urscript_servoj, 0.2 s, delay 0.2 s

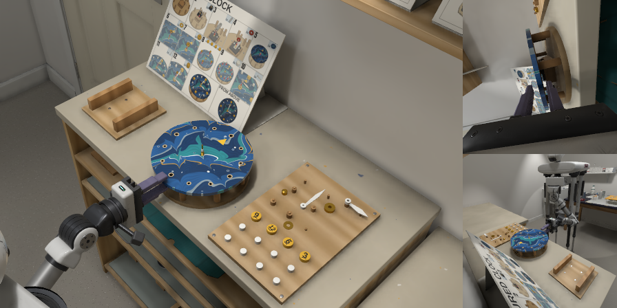R joints -116 40 94 132 124 32 -82, 718 166 51, 98 -20 -6, -6 1 -100, 26. Torso joints 584. Base. Camera 100 -437 1020, 58 39 -72, 57 -82 2
servoj([-2.0277, 0.6959, 1.6481, 2.3040, 2.1652, 0.5601, -1.4276])
rq_move(195)
set_torso([0.584])
set_base([0.000, 0.000, 0.0000])

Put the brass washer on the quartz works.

servoj([-1.7517, 0.9931, 1.3532, 2.4357, 2.1160, 1.0756, -1.8026])
rq_move(176)
set_torso([0.585])
